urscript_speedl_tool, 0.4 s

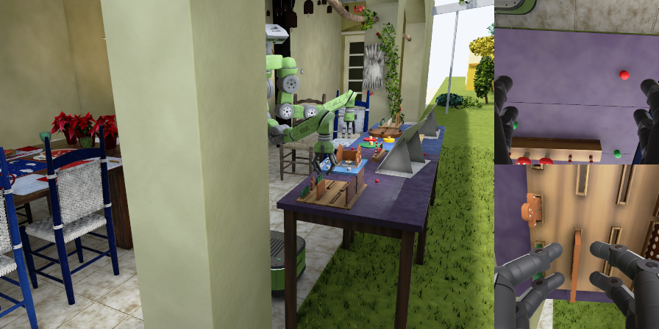R 344 524 1686, 0 100 1, 92 0 -39, 27, tips 18 -21 146, 18 22 146, -18 22 147, -18 -22 147. L 671 516 2482, 0 100 0, 47 0 88, 126, tips 18 74 147, 18 -74 147, -18 -74 147, -18 74 147. Base. Camera 1447, -1 27 96, 100 4 0

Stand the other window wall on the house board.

speedl(in_tool([-0.080, -0.005, 0.054, -0.01, 0.00, 0.19]), a=5) # right
rq_move(200) # right
set_thumb([0.000, 0.000, 0.000]) # right
set_index([0.000, 0.000, 0.000]) # right
set_middle([0.000, 0.000, 0.000]) # right
set_ring([0.000, 0.000, 0.000]) # right
speedl(in_tool([0.000, -0.002, -0.001, 0.00, 0.00, 0.00]), a=5) # left
rq_move(0) # left
set_thumb([0.000, 0.000, 0.000]) # left
set_index([0.000, 0.000, 0.000]) # left
set_middle([0.000, 0.000, 0.000]) # left
set_ring([0.000, 0.000, 0.000]) # left
set_base([0.000, 0.000, 0.000])
